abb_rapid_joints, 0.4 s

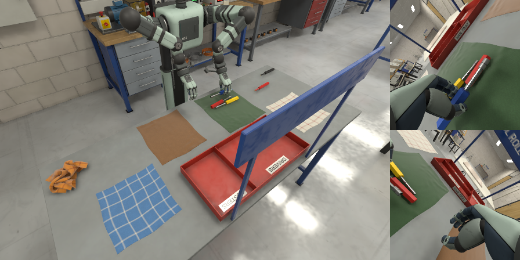R joints 130 41 38 134 49 31 -8, 441 -209 121, 0 0 -100, 100 -2 0, 28, tips 13 19 104, 18 60 105, 3 60 105, -11 60 102. L joints 104 7 56 114 62 36 12, 449 25 46, -1 -1 -100, -100 6 1, 16, tips 13 -24 104, 18 -52 105, 4 -52 105, -11 -53 102. Torso joints 782. Base. Camera 1177 -713 770, -57 40 -72, 59 81 -1
T_ROB_R: MoveAbsJ [129.8,41.1,38.0,134.4,49.2,31.0,-8.5], vmax, fine, tool0;
T_ROB_R: g_MoveTo 28.1;
T_ROB_R: Set_thumb [12.6,19.1,104.3];
T_ROB_R: Set_index [17.7,59.8,105.3];
T_ROB_R: Set_middle [3.2,60.0,104.9];
T_ROB_R: Set_ring [-10.8,60.4,102.1];
T_ROB_L: MoveAbsJ [104.3,6.7,56.3,114.3,61.9,35.7,12.2], vmax, fine, tool0;
T_ROB_L: g_MoveTo 15.9;
T_ROB_L: Set_thumb [12.7,-23.5,104.5];
T_ROB_L: Set_index [18.4,-51.7,105.3];
T_ROB_L: Set_middle [3.6,-52.2,105.0];
T_ROB_L: Set_ring [-10.6,-53.2,102.0];
Set_torso [782.1];
Set_base [0.0,0.0,0.0];

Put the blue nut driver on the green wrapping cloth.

T_ROB_R: MoveAbsJ [129.5,41.1,38.0,134.3,49.1,31.3,-8.5], vmax, fine, tool0;
T_ROB_R: g_MoveTo 28.0;
T_ROB_R: Set_thumb [12.6,19.2,104.3];
T_ROB_R: Set_index [17.7,60.2,105.3];
T_ROB_R: Set_middle [3.3,60.0,104.9];
T_ROB_L: MoveAbsJ [100.8,6.4,55.2,112.3,60.4,38.5,10.5], vmax, fine, tool0;
T_ROB_L: g_MoveTo 1.0;
T_ROB_L: Set_thumb [14.7,-42.5,98.5];
T_ROB_L: Set_index [16.4,-40.7,101.3];
T_ROB_L: Set_middle [3.6,-46.2,102.0];
T_ROB_L: Set_ring [-9.8,-50.9,101.4];
Set_torso [783.6];
Set_base [0.3,0.1,0.0];
